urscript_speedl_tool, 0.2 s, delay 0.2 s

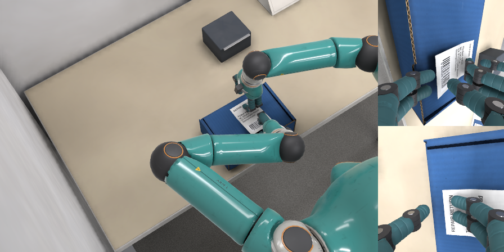R 41 1414 848, -12 97 19, 49 23 -84, 29, tips 0 -24 145, 12 21 147, -12 23 147. L 90 1403 738, -20 75 63, -33 -66 67, 18, tips 0 17 145, 12 -16 147, -12 -20 146. Base. Camera 2315, -8 88 47, 100 9 0

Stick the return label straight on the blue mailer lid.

speedl(in_tool([0.000, 0.000, 0.000, 0.00, 0.00, 0.00]), a=5) # right
rq_move(184) # right
set_thumb([0.000, 0.000, 0.000]) # right
set_index([0.000, 0.005, 0.000]) # right
set_middle([0.000, 0.000, 0.000]) # right
speedl(in_tool([-0.004, -0.027, -0.025, 0.23, -0.02, -0.04]), a=5) # left
rq_move(221) # left
set_thumb([0.000, 0.000, 0.000]) # left
set_index([0.000, 0.000, 0.000]) # left
set_middle([0.000, 0.000, 0.000]) # left
set_base([0.000, 0.000, 0.00])
